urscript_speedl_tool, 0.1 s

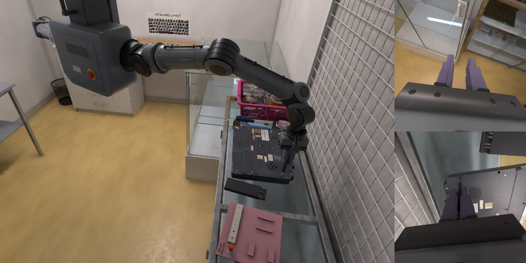R 369 676 713, 0 100 -1, -99 0 10, 9. L -383 593 1592, 74 67 3, 4 0 -100, 26. Base. Camera 1758, 1 60 80, 100 -2 0

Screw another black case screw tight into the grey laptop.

speedl(in_tool([0.000, 0.000, 0.000, -0.01, 0.01, 2.10]), a=5) # right
rq_move(254) # right
speedl(in_tool([0.000, 0.000, 0.000, 0.00, 0.00, 0.00]), a=5) # left
rq_move(183) # left
set_base([0.000, 0.000, 0.00])
